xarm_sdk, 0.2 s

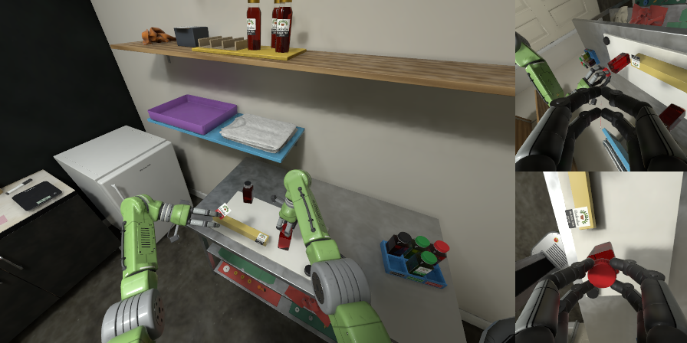R 558 -135 150, -5 5 -100, 81 -59 -7, 21, tips 19 -17 146, 18 20 146, -18 21 145, -18 -18 146. L 525 133 263, 5 -93 -35, 56 32 -77, 0, tips 19 6 146, 18 -7 146, -18 -6 147, -18 7 146. Base. Camera 118 -2 830, 76 -2 -65, -3 -100 0
right.set_servo_cartesian([558.2, -135.4, 149.6, -175.8, -0.8, 53.8])
right.set_gripper_position(141)
right.move_thumb(18.9, -16.8, 145.7)
right.move_index(18.4, 20.1, 145.8)
right.move_middle(-18.4, 20.8, 145.3)
right.move_ring(-18.4, -17.8, 145.7)
left.set_servo_cartesian([524.9, 133.2, 262.8, -114.6, 32.3, 169.0])
left.set_gripper_position(0)
left.move_thumb(18.6, 6.0, 146.2)
left.move_index(18.4, -6.9, 146.3)
left.move_middle(-18.4, -6.1, 146.5)
left.move_ring(-18.4, 7.0, 146.2)
base.move(0.0, 0.0, 0.0)

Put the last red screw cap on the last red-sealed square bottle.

right.set_servo_cartesian([557.5, -134.8, 157.8, -175.8, -0.7, 43.3])
right.set_gripper_position(43)
right.move_thumb(17.9, -0.8, 138.7)
right.move_index(19.4, -1.9, 137.8)
right.move_middle(-17.4, -3.0, 135.6)
right.move_ring(-17.4, 3.2, 136.7)
left.set_servo_cartesian([525.2, 133.2, 262.6, -114.6, 32.2, 169.1])
left.move_thumb(18.6, 3.8, 145.3)
left.move_index(18.4, -3.7, 144.4)
left.move_middle(-18.4, -2.1, 144.2)
left.move_ring(-18.4, 3.1, 144.6)
